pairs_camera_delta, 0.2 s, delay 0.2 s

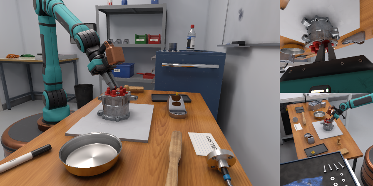R -107 -28 699, 50 86 -10, 53 -22 82, 11. Camera 287, 1 -96 -27

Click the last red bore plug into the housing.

position x=+0 y=-1 z=+0 rotation rx=+0.1 ry=-0.1 rz=+0.0 grip=+15
